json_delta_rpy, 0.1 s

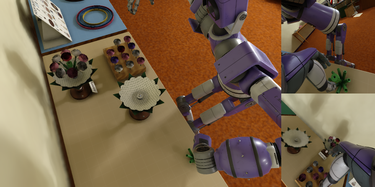R 385 -245 413, 0 0 -100, 86 51 0, 96, tips 15 -12 123, 21 106 124, 4 106 125, -13 107 122. L 237 382 134, 0 0 -100, 44 90 0, 50, tips 15 -14 124, 24 -79 126, 6 -79 125, -10 -40 66. Base. Camera 531 625 984, -9 -55 -83, -99 15 0

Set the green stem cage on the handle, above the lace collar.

{"left": {"position": {"x": -0.2, "y": -0.9, "z": -7.1}, "grip": 0.46, "thumb": {"thumb_x": -0.1, "thumb_y": -5.5, "thumb_z": 0.1}, "index": {"index_x": -0.2, "index_y": 5.7, "index_z": 0.0}, "middle": {"middle_x": 0.0, "middle_y": 5.0, "middle_z": 0.0}}}
